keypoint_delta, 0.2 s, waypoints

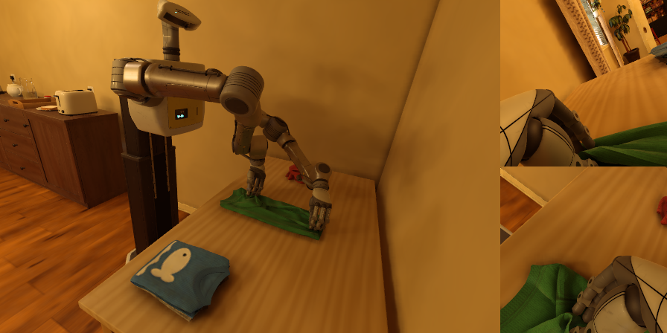R 39 514 906, -20 88 -42, 39 47 79, 15, tips 16 34 135, 25 65 135, 7 65 136, -11 66 132. L 276 523 709, -19 91 -38, 0 39 92, 13, tips 16 -35 135, 24 -64 136, 7 -65 135, -11 -65 131. Base. Camera 1313, 3 39 92, 100 -8 0

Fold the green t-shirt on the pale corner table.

R497495493507512515512509525t500499500i500503500m500503500r500503500 L497497496506507521506508511t500502500i500498500m500498500r500496500 B500500500
